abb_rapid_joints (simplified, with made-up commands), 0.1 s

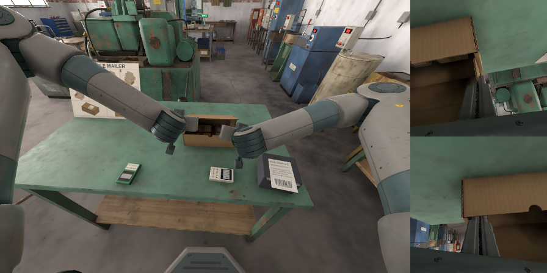R joints 96 31 -105 138 -148 97 -56, 601 -110 78, 82 0 -57, 15 97 20, 2. L joints 117 24 -123 135 38 -82 119, 626 94 120, 84 -2 -55, 5 100 4, 2. Torso joints 553. Base. Head 1 43. Camera 138 1 483, 73 1 -69, 2 -100 0
T_ROB_R: MoveAbsJ [95.9,30.9,-105.1,138.5,-147.8,97.4,-55.9], v10, fine, tool0;
T_ROB_R: g_MoveTo 2.0;
T_ROB_L: MoveAbsJ [117.3,23.8,-122.6,134.9,38.4,-81.6,119.5], v10, fine, tool0;
T_ROB_L: g_MoveTo 2.2;
Set_torso [553.0];
Set_base [0.0,0.0,0.0];
Set_head [0.9,43.2];

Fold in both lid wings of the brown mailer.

T_ROB_R: MoveAbsJ [95.7,31.1,-105.1,138.5,-148.0,97.3,-55.5], v20, fine, tool0;
T_ROB_R: g_MoveTo 3.1;
T_ROB_L: MoveAbsJ [117.3,23.5,-122.8,134.8,38.1,-81.9,119.2], v20, fine, tool0;
T_ROB_L: g_MoveTo 3.0;
Set_base [-0.1,0.0,0.0];
